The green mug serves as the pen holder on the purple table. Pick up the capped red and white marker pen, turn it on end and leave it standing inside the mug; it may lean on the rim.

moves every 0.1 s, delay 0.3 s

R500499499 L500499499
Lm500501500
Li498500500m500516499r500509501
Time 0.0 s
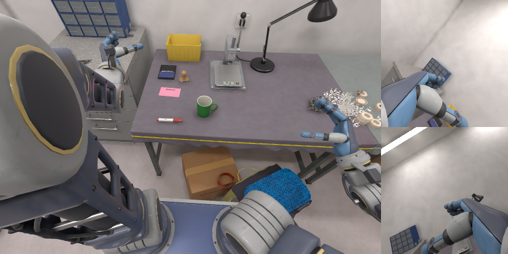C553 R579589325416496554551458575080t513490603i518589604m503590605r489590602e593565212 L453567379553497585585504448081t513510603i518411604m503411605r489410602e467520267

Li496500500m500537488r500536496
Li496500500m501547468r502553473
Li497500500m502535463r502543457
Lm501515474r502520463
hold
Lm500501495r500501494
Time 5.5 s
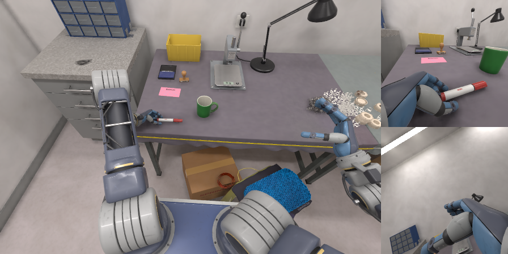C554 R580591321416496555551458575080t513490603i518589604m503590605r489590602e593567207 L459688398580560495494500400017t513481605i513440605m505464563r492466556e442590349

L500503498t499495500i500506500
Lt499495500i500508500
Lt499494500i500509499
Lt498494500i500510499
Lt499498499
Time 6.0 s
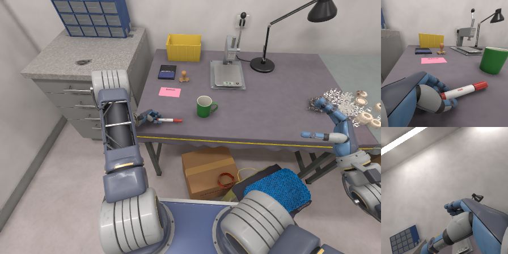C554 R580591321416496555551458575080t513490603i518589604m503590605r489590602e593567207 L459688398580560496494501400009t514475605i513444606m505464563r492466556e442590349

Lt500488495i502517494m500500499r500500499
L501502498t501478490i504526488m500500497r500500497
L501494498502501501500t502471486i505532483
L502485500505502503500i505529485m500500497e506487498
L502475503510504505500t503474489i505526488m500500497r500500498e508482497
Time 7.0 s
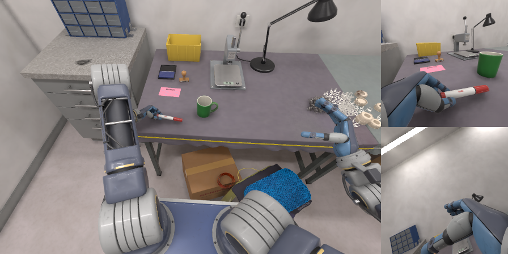C554 R580591321416496555551458575080t513490603i518589604m503590605r489590602e593567207 L460680399576565500489513401004t513472605i513449606m505463558r491466552e444583347

L511469501516504509500
L512469501516503510500m500499498r500499498
L514469500515503511500
L515469499515503511500
L517470499514503512500
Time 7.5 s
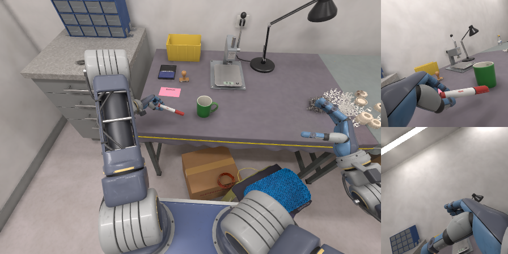C554 R580591321416496555551458575080t513490603i518589604m503590605r489590602e593567207 L464664401566574515477538411004t513472604i513449606m505463554r491465549e449570342

L519471499513502513500t503485495r500499499e523475485
L521472499513502513500
L522474498512502514500
L524475499511502515500
L525476500509502516500
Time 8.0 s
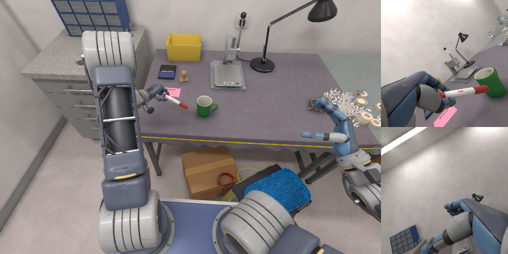C554 R580591321416496555551458575080t513490603i518589604m503590605r489590602e593567207 L472648402550580533462554425004t513472604i513449606m505462553r491465547e458556335

L527478500508502517500
L528480500508502517500
L529483501506502518500
L530486502505502518500
L531488503504503518500
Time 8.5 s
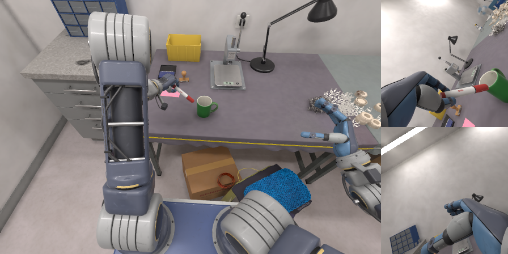C554 R580591321416496555551458575080t513490603i518589604m503590605r489590602e593567207 L485636403527584547444554437004t514472604i513449606m505462553r491464546e470544324

L530490504504503518500
L530493504503504518500
L530496504502504518500
L529499504501504518500
L528501504501505517500
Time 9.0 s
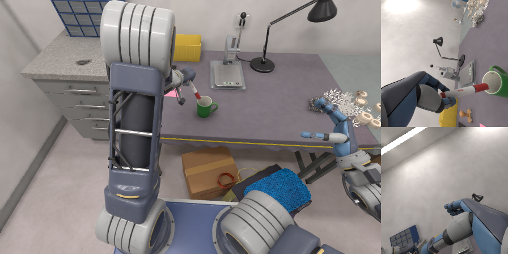C554 R580591321416496555551458575080t513490603i518589604m503590605r489590602e593567207 L500629405502584554426538445004t514472604i513449606m505462553r491464546e482538314

L525503504501505515500
L521504503500504513500
L516504501500504511500
L512503501500503508500t501485495
L507502500501502505500
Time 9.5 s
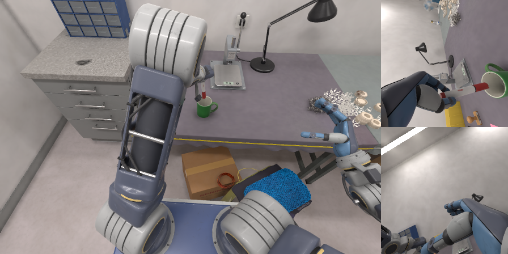C554 R580591321416496555551458575080t513490603i518589604m503590605r489590602e593567207 L514629408481580557413513452004t514472604i513449606m505462553r491464546e493539311

hold
L499499499500500500500
hold
L499498499
hold
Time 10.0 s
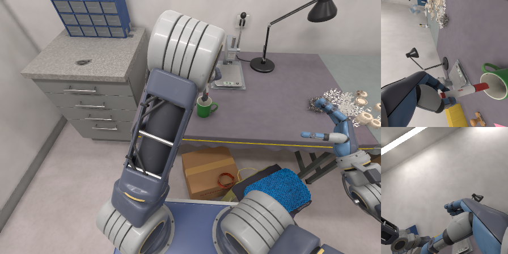C554 R580592321416496555551458575080t513490603i518589604m503590605r489590602e593567207 L520631408473576559410502456004t514472604i513449606m505462553r491464546e498541311

hold
hold
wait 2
L500509497502500501500
L501520495505500502500
L502531493508500503500e546525498
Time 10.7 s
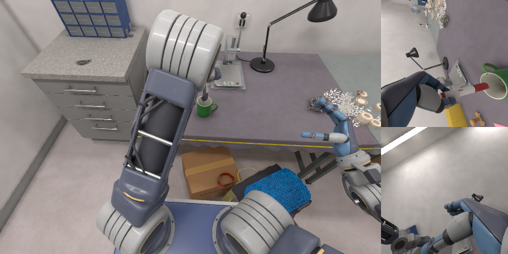C554 R580592321416496555551458575080t513490603i518589604m503590605r489590602e593567207 L520631408473577558410502456004t514472604i513449606m505462553r491464546e497541312

L501536493510500504500
L502537494510500505500t500484495i503517494
L501535495510499505500t500485495i503516494
L501532494509500504500
L501526494507500503500
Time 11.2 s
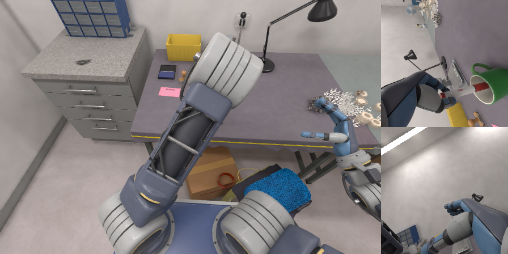C554 R579591321416496555551458575080t513490603i518589604m503590605r489590602e592567207 L520645406470568567410502456004t514472604i513449606m505462553r491464546e514550311

L501519495505500503500
L501514496504500502500
hold
L499501499
L500499499
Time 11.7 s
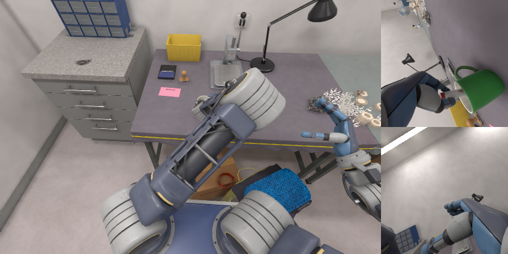C554 R580591321416496555551458575080t513490603i518589604m503590605r489590602e592567207 L521659404465557575410502457004t512472604i513449606m505462553r491464546e530567312

hold
hold
Lt503485495i502515495
Lt501492498i501508498
Lt499500500i501500500
Lt499502500i500498500
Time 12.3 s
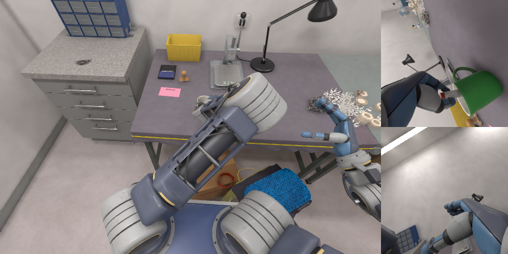C554 R580591321416496555551458575080t513490603i518589604m503590605r489590602e592567207 L521660404465556575410502456004t512472604i513449606m505462553r491464546e532569312

Lt500504500i500496500
Lt500508500i499491499m500500502r500501502
Li499493499m500503504r500502505
Lt500503500i499497499m500500505r500502507
Lm500500505
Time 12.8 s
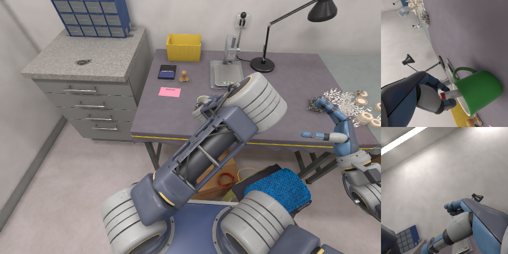C554 R580591321416496555551458575080t513490603i518589604m503590605r489590602e592567207 L521660404465556575410502457010t512476605i513445606m505462553r491464546e532569312

L500493498t500509500i500491500m500500505r500500504
L500483494t500514500i500486500m500500502
L500472490m500500502
L498463487i500494500m500500502
L495459484e486465476
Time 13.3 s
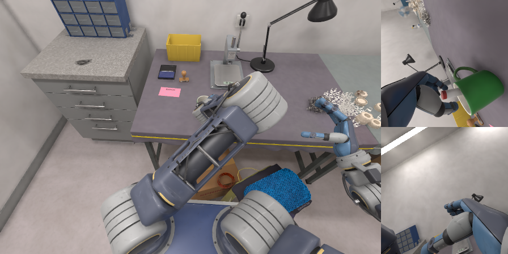C554 R580591321416496555551458575080t513490603i518589604m503590605r489590602e592567207 L521659404465556575410502457023t512485605i512436606m505464560r491466554e532569311

L492459481
L491462481
L489466483
L490472486
L491478488
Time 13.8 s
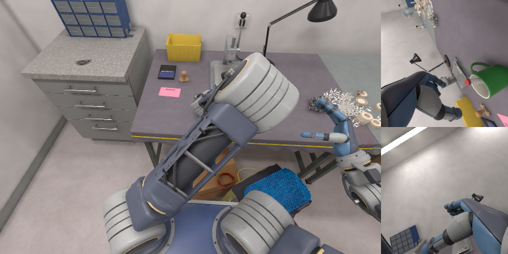C554 R580591321416496555551458575080t513490603i518589604m503590605r489590602e593567207 L519639396465556575410502457037t512495605i512426606m505464562r491466555e525552301

L494486492
L497493496
hold
hold
hold
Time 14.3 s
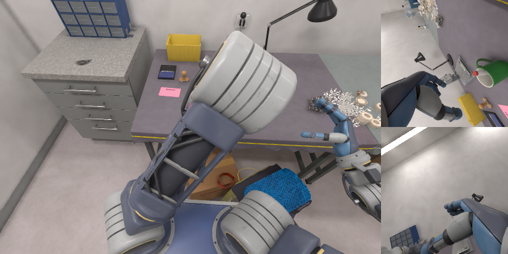C554 R580591321416496555551458575080t513490603i518589604m503590605r489590602e593567207 L515628390465556575410502457037t512495605i512426606m505464562r491466555e515540292

hold
hold
hold
hold
hold
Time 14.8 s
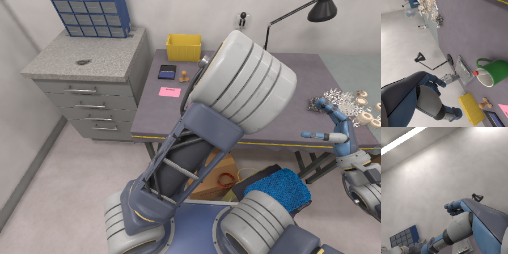C554 R580591321416496555551458575080t513490603i518589604m503590605r489590602e593567207 L515628390465556575410502457037t512495605i512426606m505464562r491466555e515540291

hold
hold
hold
hold
hold
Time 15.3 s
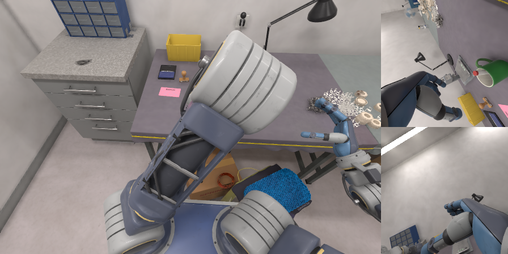C554 R580591321416496555551458575080t513490603i518589604m503590605r489590602e593567207 L515628390465556575410502456037t512495605i512426606m505464562r491466555e515540291

done
